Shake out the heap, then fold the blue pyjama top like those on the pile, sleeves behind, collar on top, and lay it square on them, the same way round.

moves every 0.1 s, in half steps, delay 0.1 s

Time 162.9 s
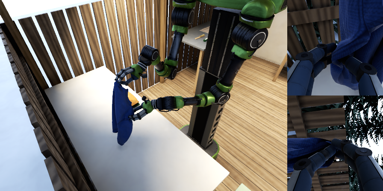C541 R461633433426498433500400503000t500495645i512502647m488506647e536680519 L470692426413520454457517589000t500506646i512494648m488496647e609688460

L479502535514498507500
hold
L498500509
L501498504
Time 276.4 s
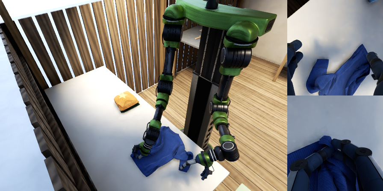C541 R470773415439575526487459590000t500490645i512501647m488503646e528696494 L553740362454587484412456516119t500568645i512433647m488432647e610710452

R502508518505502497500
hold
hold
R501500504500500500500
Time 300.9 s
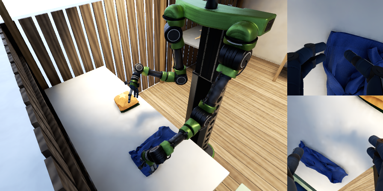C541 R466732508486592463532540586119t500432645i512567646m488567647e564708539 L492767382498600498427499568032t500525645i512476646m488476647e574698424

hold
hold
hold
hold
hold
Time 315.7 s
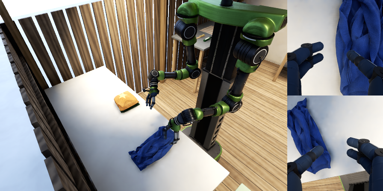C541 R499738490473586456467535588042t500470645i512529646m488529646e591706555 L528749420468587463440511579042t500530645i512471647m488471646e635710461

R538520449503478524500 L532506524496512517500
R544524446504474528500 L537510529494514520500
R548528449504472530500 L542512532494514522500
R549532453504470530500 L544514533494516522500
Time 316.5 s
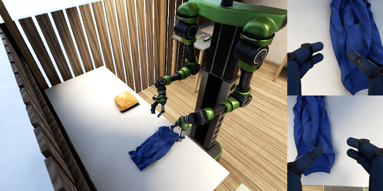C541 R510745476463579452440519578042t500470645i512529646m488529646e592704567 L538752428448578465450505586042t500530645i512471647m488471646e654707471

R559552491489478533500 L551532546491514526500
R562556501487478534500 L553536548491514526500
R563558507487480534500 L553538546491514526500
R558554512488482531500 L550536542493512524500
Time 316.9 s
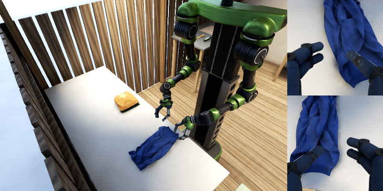C541 R520754473455568442427510568042t500470645i512529646m488529646e594701574 L546757436434567467457502590042t500530645i512471647m488471646e665702477

R550548514491486526500 L543530536494510520500
R538538514494488520500 L533524528495508515500
R524524509 L520516518
hold
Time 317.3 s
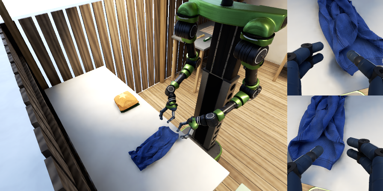C541 R528761474451558435421501561042t500470645i512529646m488529646e596698580 L553761442424558469462500593042t500530645i512471647m488471646e671699482

hold
hold
hold
hold
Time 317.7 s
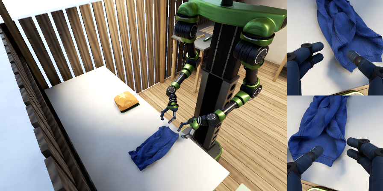C541 R529763475451556433420500559042t500470645i512529646m488529646e596698581 L554763443423556470464500593042t500530645i512471647m488471646e672698483

hold
R498500498
L498500498
hold
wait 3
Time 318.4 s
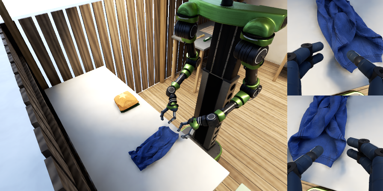C541 R529763475451556433420500559042t500470645i512529646m488529646e596698581 L554763443423556470464500593042t500530645i512471647m488471646e672698483

R498504498t500502500i500499500m500499500 L497504503t500498500i500502500m500501500
R493508495500498502500t500508498i500495499m500495499 L495508503498500500500t500491498i500507499m500506499
R488514492501498504500t500503500i500498500m500498500 L489514504496502499500t500497500i500503500m500502500
R485520489503496503500t500508498i500493499m500493499 L485520505496504499500t500490497i500508498m500508498
R483526487503496505500t500498501i500500501m500500501 L480526504493504497500t500502501i500499501m500500501
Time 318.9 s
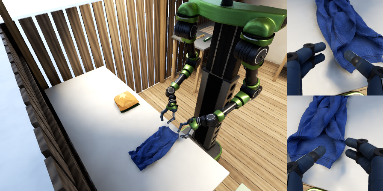C541 R528764474451556433419499559035t500474645i512527646m488526646e595699580 L553764443423556470464501593033t500525645i512475646m488474646e672699482

R481528486505496505500 L480528504493504497500
R481532486505496505500 L480532502493504497500i500497501
R481532486505496505500 L480532502493506497500m500499500
R483534485503496505500m500501500 L482532500
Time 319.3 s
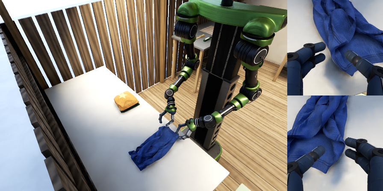C541 R525768472451556433418496557036t500473645i512526647m488526647e593701577 L550769444423556469466505594035t500526645i512475647m488475647e670700478

R484534485503496503500 L481532498496504499500
R487534486 L485530497498502498500
R489532488 L485528495
R492526490 L489524496
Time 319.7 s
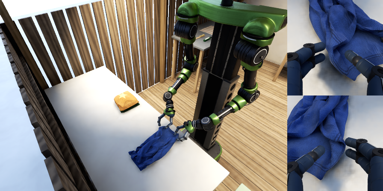C541 R523774470451556433417493555036t500473645i512526647m488526647e590703573 L547773444423556470468507595035t500527646i512474647m488475646e666702475

R494520493 L491518496
hold
hold
R500502500 L500502500
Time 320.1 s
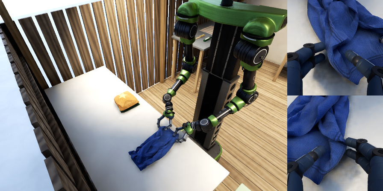C541 R522777468451556433417493555036t500473645i512526647m488526647e587704570 L545776443423556470468507595035t500527646i512474647m488475646e664704474

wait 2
Rt500504500i500495500m500495500 Lt500496500i500505500m500504500
Rt500505500 Lt500495500m500505500
Rt500505500i500495500m500495500 Lt500495500i500505500
Rt500505500i500495500m500495500 Lt500495500i500506500m500505500
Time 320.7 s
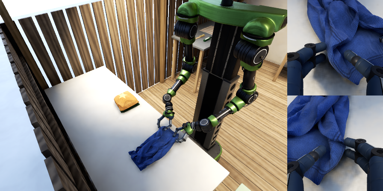C541 R522777468451556433417493555031t500476645i512523647m488523647e587704570 L545776443423556470468507595030t500524646i512477647m488477646e663704474

Rt500505500i500495500m500495500 Lt500495500i500505500m500505500
Rt500505500i500495500m500495500 Lt500495500i500506500m500505500
Rt500505500i500495500m500495500 Lt500495500i500506500m500505500
Rt500505500i500495500m500495500 Lt500495500i500506500m500505500
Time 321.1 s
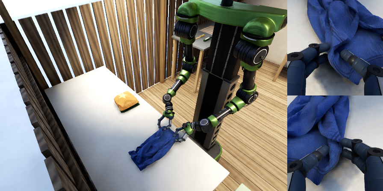C541 R522777468451556433417493555019t500482645i512518647m488518647e587704570 L545776443423556470468507595018t500518646i512483647m488483647e663704474

Rt500505500i500494500m500495500 Lt500495500i500506500m500505500
Rt500505500i500494500m500494500 Lt500495500i500506500m500505500
Rt500505500i500494500m500494500 Lt500495500i500506500m500505500
Rt500505500i500494500m500494500 Lt500495500i500506500m500505500
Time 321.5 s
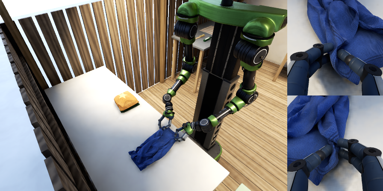C541 R522777468451556433417493555008t500487645i512512647m488512647e587704570 L545776443423556470468507595006t500512646i512490647m488488647e663704474

Rt500505500i500494500m500494500 Lt500495500i500506500m500505500
Rt500505500i500494500m500494500 Lt500495500i500506500m500505500
Rt500506499i500493499m500493499 Lt500494500i500506499m500506500
Rt500503499i500496499m500495499 Lt500498499m500507499
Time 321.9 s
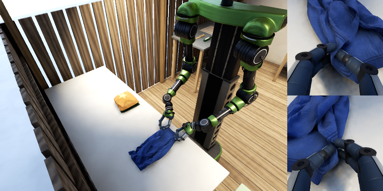C541 R522777468451556433417493555000t500491646i512507648m488508648e587704570 L545776443423556470468507595000t500508646i512494648m488492647e663704474

Rt500512494i500490495m500489495 Lt500496498m500503499
Rt500521489i500483491m500482491 Lt500486493i500513494m500510495
Rt500527484i500478488m500478488 Lt500477488i500519490m500516491
Lt500472483i500524487m500521488
hold
Lt500473484m500520489
hold
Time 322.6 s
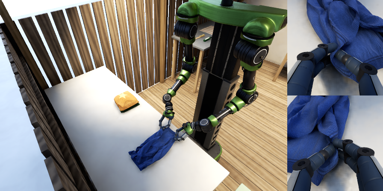C541 R522777468451556433417493555000t500493646i512504647m488506648e587704570 L545776443423556470468507595000t500507646i512495648m488495647e663704474

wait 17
R503494503502500500500 L504494501502500500500
R508488507502500498500 L507490503503500497500
R512480510505500495500 L513482505505500495500
R517472513505500493500 L518474508505500493500
R520464516508500490500 L523466509506500490500
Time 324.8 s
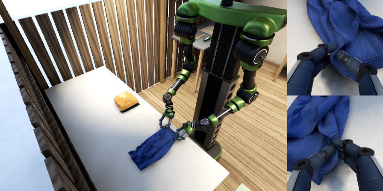C541 R523775469452558434417494555000t500493646i512504647m488506648e588704571 L546775443424558471468506595000t500507646i512495648m488495647e664703475

R522460518508500488500 L523462509508500488500
R523458520511500485500 L524458509511500485500
R523456520513500485500 L524458509513500483500
R523454522515500483500 L524456509515500483500
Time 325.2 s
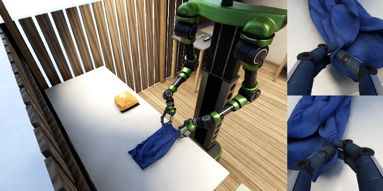C541 R526769472456564437416496555000t500493646i512504647m488506648e591702575 L550769445428564473469504595000t500507646i512495648m488495647e668702477

R523454520515500483500 L524454509514500481500
R523454520514500481500 L524454509514500481500
R522454518514500481500 L524452507514500481500
R520452516514500481500 L522454508514500481500
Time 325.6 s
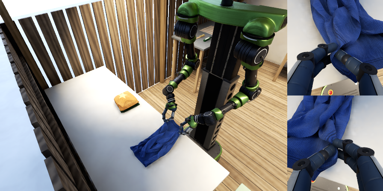C541 R529764475461571442416500555000t500493646i512504647m488506648e594701577 L553763446434571478469500595000t500507646i512495648m488495647e670700479

R517452513514500481500 L520454506514500481500
R515454511516500480500 L515454505516500480500
R512454510518500478500 L513452503518500478500
R510454510517500476500 L511452502519500475500
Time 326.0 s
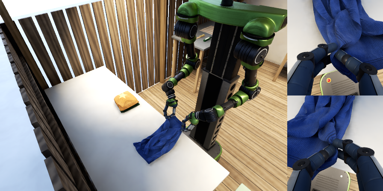C541 R533756478470580448417505555000t500493646i512504647m488506647e594700577 L557756447442580485469495595000t500507646i512495648m488495647e669700481

R510452508519500475500 L511452502519500475500
R510452508519500475500 L511454502517500476500
R510454506519500475500 L509454502517500476500
R509456504518500478500 L506456501518500478500
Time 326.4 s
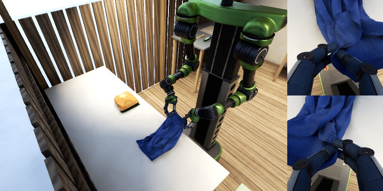C541 R534749479481588457418510556000t500493646i512504647m488506647e592702574 L559749448453588493468490594000t500507646i512495648m488495647e665702480

R507460503516500478500 L504458501516500478500
R504466501513500483500 L504466499515500483500
R502472502509500486500 L502472500509500486500
R502482502507500492500 L502484500506500490500
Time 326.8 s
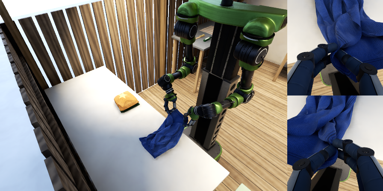C541 R536743480491593464419514557000t500493646i512504647m488506647e588704570 L560743448463593501466486593000t500507646i512495648m488495647e659705477

L502490500503500495500
L502496502
hold
hold
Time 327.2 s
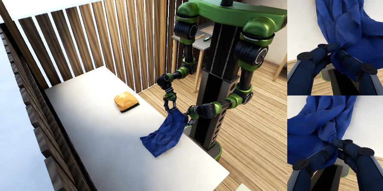C541 R536741480494594466419515557000t500493646i512504647m488506647e586705568 L560741448466594503466485593000t500507646i512495648m488495647e657705475

R500500500
hold
B505500500
B517500500
B532500500
B544500500
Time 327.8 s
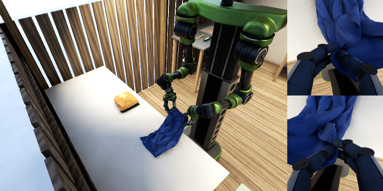C541 R535741479493594466419515557000t500493646i512504647m488506647e584705566 L559741447466594503466485593000t500507646i512495648m488495647e655705474

R488504492502500498500 B548500500
B545500500
B535500500
B519500500
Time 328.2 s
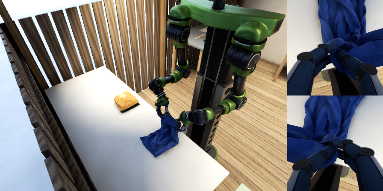C541 R518742466494594467419515557000t500493646i512504647m488506647e570705555 L543742435467594503466485593000t500507646i512495648m488495647e640706463

hold
hold
hold
hold
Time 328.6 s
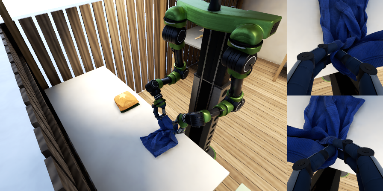C541 R516741465494594467419515557000t500493646i512504647m488506647e567705553 L540741433466594503466485593000t500507646i512495648m488495647e638705460

hold
hold
hold
hold
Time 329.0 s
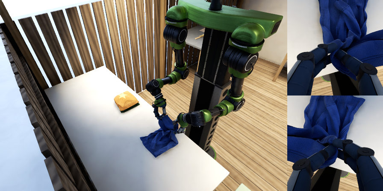C541 R516741464494594467419515557000t500493646i512504647m488506647e566705552 L540741433466594503466485593000t500507646i512495648m488495647e637705460

hold
R505498503
hold
hold
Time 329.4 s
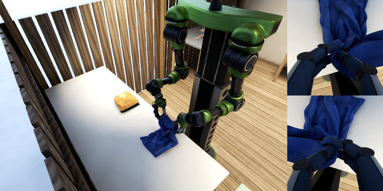C541 R516741464494594467419515557000t500493646i512504647m488506647e566705552 L540741433466594503466485593000t500507646i512495648m488495647e637705460

hold
hold
hold
hold
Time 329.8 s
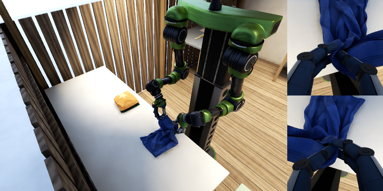C541 R516741464494594467419515557000t500493646i512504647m488506647e566705552 L540741433466594503466485593000t500507646i512495648m488495647e637705460

hold
hold
R498500498502500498500 L498500498502500498500
R495502495505500493500 L495502495505500495500
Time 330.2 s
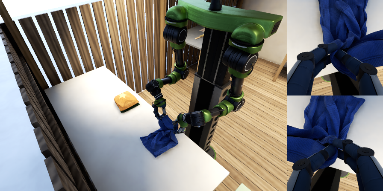C541 R516741464494594467419515557000t500493646i512504647m488506647e566705552 L540741433466594503466485593000t500507646i512495648m488495647e637705460

R490506492508500488500 L490506492508500490500
R485510489511500485500 L485510487511500485500
R479512486515500483500 L480512484514500481500
R476514483516500480500 L477514480516500478500
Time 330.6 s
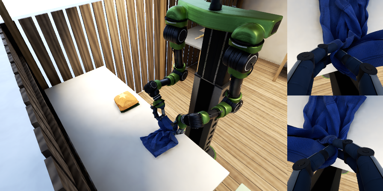C541 R514742463499596471420517558000t500493646i512504647m488506647e563707549 L539742432471596507465483592000t500507646i512495648m488495647e633707458

R473516481518500478500 L475516481517500476500
R473518481519500475500 L475518479517500476500
R473520481519500475500 L475520479519500475500
R473522479517500476500 L475522479520500477500
